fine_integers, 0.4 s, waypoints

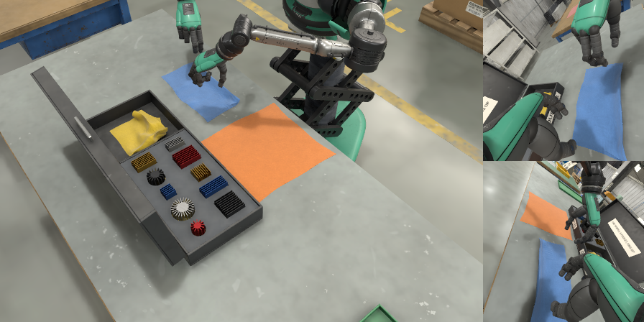R 540 -71 121, 1 0 -100, 48 88 1, 46, tips 15 16 124, 24 77 125, 6 77 125, -10 40 66, -22 39 59. L 613 110 116, 0 1 -100, -65 76 0, 46, tips 15 -17 124, 24 -77 126, 7 -77 125, -10 -40 66, -21 -39 59. Base. Camera 1173 1021 1003, -38 -52 -76, -79 61 -2
53951,-7106,12053,7696,30417,95,4567,1456,1636,12419,2360,7717,12548,649,7690,12500,-954,4004,6617,-2152,3870,5911,61283,10952,11586,-10826,29473,83,4563,1526,-1666,12399,2365,-7718,12560,653,-7740,12531,-1017,-4033,6567,-2111,-3949,5948,0,0,0

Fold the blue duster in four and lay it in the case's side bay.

54452,-4721,10630,2616,31290,89,4552,1464,1629,12420,2357,7722,12546,643,7653,12497,-959,4005,6630,-2109,3879,5887,64885,5690,9628,-4937,30981,206,4552,1532,-1663,12400,2362,-7723,12558,650,-7745,12527,-1022,-4031,6563,-2080,-3953,5963,6,5,1
